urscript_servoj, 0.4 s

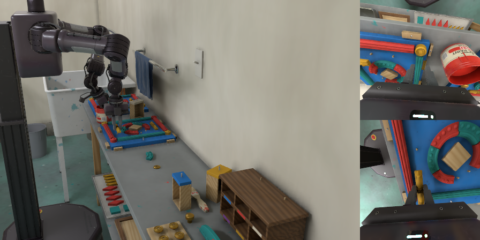R joints 87 32 -121 111 -60 -14 77, 363 -123 69, 0 0 -100, 100 -1 0, 17. L joints 81 17 -121 117 -68 -45 13, 352 61 75, 39 2 -92, -6 100 -1, 27. Torso joints 800. Base. Camera 89 -1805 719, 32 88 -34, 94 -33 0
servoj([1.5179, 0.5548, -2.1177, 1.9403, -1.0452, -0.2439, 1.3433]) # right
rq_move(215) # right
servoj([1.4135, 0.2957, -2.1140, 2.0410, -1.1857, -0.7886, 0.2281]) # left
rq_move(192) # left
set_torso([0.800])
set_base([0.000, 0.000, 0.0000])

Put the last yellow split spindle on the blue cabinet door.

servoj([1.4825, 0.4569, -2.0980, 1.9056, -1.0564, -0.2546, 1.3978]) # right
rq_move(255) # right
servoj([1.5949, 0.4131, -2.0728, 2.1241, -1.2375, -0.4324, 0.5173]) # left
rq_move(166) # left
